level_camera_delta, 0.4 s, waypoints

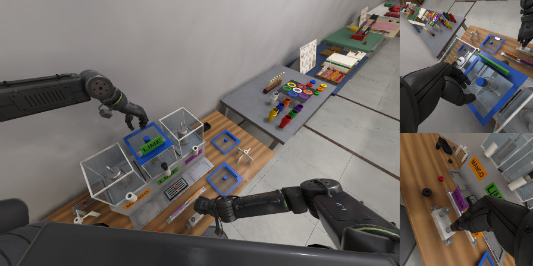R 5 741 108, 0 100 0, -94 0 33, 0, tips 12 34 105, 21 42 106, 6 42 106, -9 34 56, -18 33 50. L -250 414 353, -26 96 -14, -83 -29 -47, 21, tips 12 -22 105, 17 -56 105, 3 -56 105, -10 -56 102, -23 -58 92. Base. Head 5 52. Camera 847, 0 79 62, 100 0 0

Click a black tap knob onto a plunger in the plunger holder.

R500513500t505532481i495484492m498485489r500500497l500500498 L500500500500500500499t500500500i500499500r500500500l500500500 B500500500
